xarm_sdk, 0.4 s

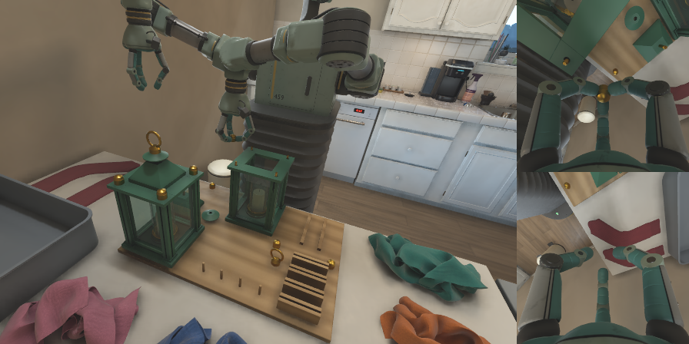R 370 -371 360, 0 0 -100, 55 -83 0, 34, tips 0 -25 146, 22 13 146, -22 13 146. L 311 -119 223, 1 -1 -100, 95 -31 1, 16, tips 0 17 132, 13 -7 132, -14 -8 132. Base. Camera 963 185 530, -83 -27 -50, -36 93 9
right.set_servo_cartesian([370.0, -371.4, 360.5, -180.0, 0.1, 33.5])
right.set_gripper_position(206)
right.move_thumb(0.0, -24.9, 146.2)
right.move_index(22.3, 12.6, 146.3)
right.move_middle(-21.6, 12.9, 146.3)
left.set_servo_cartesian([310.9, -118.9, 222.7, 179.5, 0.2, 71.8])
left.set_gripper_position(94)
left.move_thumb(0.0, 16.8, 131.6)
left.move_index(13.2, -7.3, 131.8)
left.move_middle(-13.7, -7.5, 131.5)
base.move(0.0, 0.0, 0.0)

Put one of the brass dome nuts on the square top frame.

right.set_servo_cartesian([369.8, -371.6, 360.5, -180.1, 0.1, 33.5])
right.set_gripper_position(207)
right.move_index(22.5, 13.3, 146.3)
right.move_middle(-21.9, 13.0, 146.4)
left.set_servo_cartesian([308.3, -82.0, 255.1, 179.7, 0.0, 124.2])
left.set_gripper_position(6)
left.move_thumb(0.0, 12.8, 129.1)
left.move_index(6.3, -4.1, 127.5)
left.move_middle(-7.1, -4.1, 127.1)
base.move(0.0, 0.1, 0.0)
